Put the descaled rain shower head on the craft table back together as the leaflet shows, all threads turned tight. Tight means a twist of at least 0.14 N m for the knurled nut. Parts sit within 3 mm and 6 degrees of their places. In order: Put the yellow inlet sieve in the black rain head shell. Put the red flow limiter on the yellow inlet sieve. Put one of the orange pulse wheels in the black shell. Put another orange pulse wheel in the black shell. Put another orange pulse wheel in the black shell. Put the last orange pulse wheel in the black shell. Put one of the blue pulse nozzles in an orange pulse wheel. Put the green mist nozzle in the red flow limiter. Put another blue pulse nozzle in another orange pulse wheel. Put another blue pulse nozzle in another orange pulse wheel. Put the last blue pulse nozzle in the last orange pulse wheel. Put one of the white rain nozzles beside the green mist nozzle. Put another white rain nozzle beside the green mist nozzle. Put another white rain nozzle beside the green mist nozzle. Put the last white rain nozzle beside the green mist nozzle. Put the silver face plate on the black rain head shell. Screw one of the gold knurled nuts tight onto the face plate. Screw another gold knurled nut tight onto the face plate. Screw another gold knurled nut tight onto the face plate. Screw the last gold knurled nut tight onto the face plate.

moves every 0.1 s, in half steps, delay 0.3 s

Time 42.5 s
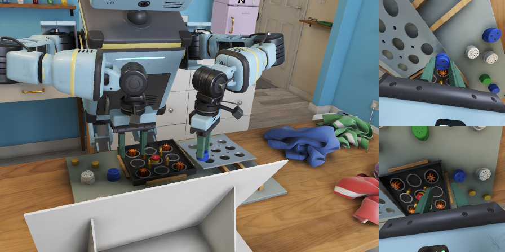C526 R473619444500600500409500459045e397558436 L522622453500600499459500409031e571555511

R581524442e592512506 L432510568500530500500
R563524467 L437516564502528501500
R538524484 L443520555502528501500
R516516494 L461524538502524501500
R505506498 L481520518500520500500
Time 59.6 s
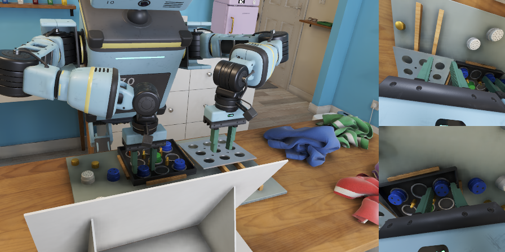C526 R481631444500600501409500459041e405564436 L535616451500600500409500459040e576554516

R478468495500500500503 L474508460500500500504
R450460489 L459514436
R429468484 L444518418500500500503
R416488482e418490507 L439522412e409518429
R430508486e433498508 L440526412e398522433
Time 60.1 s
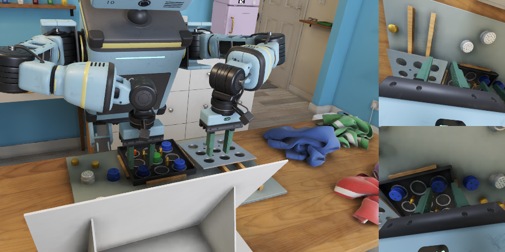C526 R477626443500600500409500459044e403562436 L531617445500600500409500459044e572555512

R458516492 L446532415e391532439
R480516496499500502503 L456534432
R495510498 L475532458
R500502500 L487522479
L497510492
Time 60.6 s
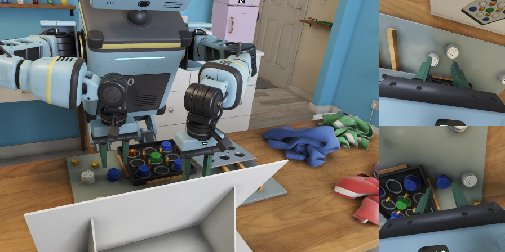C526 R461626440500600500409500459044e385561437 L515625422500600501409500459045e547561494

hold
hold
hold
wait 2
R501510498
R499520497
